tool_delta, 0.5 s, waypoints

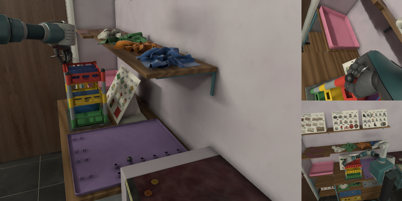R -536 339 1432, 9 100 2, 39 -6 92, 16, tips 15 32 124, 21 64 126, 4 62 125, -12 57 122, -28 59 109. Base. Camera 679, 0 38 92, 100 -1 0

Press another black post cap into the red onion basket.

R500497519500500500484t504531486i499481494m500491496r500501500l500501500 B500500500
